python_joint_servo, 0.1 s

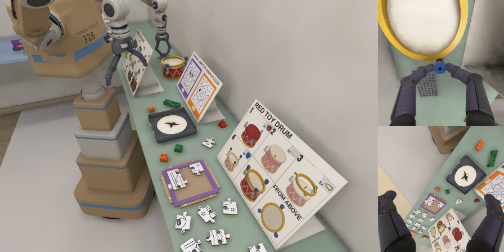R joints 140 38 -123 116 -74 34 100, 343 -289 346, 0 0 -100, 48 88 0, 126, tips 0 -94 132, 0 94 134. L joints 96 73 -114 105 -71 -3 154, 307 469 121, 0 0 -100, -85 -53 0, 19, tips 0 16 145, 0 -19 146. Torso joints 576. Base. Camera 673 -1088 765, -10 77 -63, 99 11 -2
right.servo_j([2.446, 0.657, -2.148, 2.019, -1.295, 0.594, 1.748])
right.gripper.move(0.126)
right.move_thumb(0.000, -0.094, 0.132)
right.move_index(0.000, 0.094, 0.134)
left.servo_j([1.680, 1.266, -1.996, 1.839, -1.242, -0.058, 2.686])
left.gripper.move(0.019)
left.move_thumb(0.000, 0.016, 0.145)
left.move_index(0.000, -0.019, 0.146)
torso.move(0.576)
base.move(0.000, 0.000, 0.000)

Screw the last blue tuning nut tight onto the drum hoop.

right.move_index(0.000, 0.094, 0.133)
left.servo_j([1.671, 1.265, -1.999, 1.836, -1.231, -0.062, 2.640])
left.gripper.move(0.005)
left.move_thumb(0.000, 0.005, 0.141)
left.move_index(0.000, -0.002, 0.140)
